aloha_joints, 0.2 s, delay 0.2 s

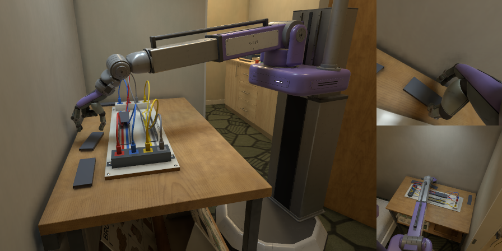R joints -2 83 236 -19 -49 31, 871 3 45, 1 -1 -100, 94 -35 1, 56, tips 15 12 122, 24 83 123, 6 84 123, -8 31 78, -19 32 70. Torso joints 689. Base. Camera 897 877 349, -39 -85 -35, -91 41 0
[-0.041, 1.443, 0.236, -0.324, -0.855, 0.541, 0.60, 0.015, 0.012, 0.122, 0.024, 0.083, 0.123, 0.006, 0.084, 0.123, -0.008, 0.031, 0.078, -0.019, 0.032, 0.070, 0.689, 0.000, 0.000, 0.000]

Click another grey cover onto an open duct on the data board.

[-0.040, 1.406, 0.241, -0.334, -0.820, 0.555, 0.61, 0.015, 0.011, 0.122, 0.023, 0.083, 0.123, 0.006, 0.083, 0.123, -0.008, 0.031, 0.077, -0.018, 0.032, 0.071, 0.689, 0.000, 0.000, 0.000]
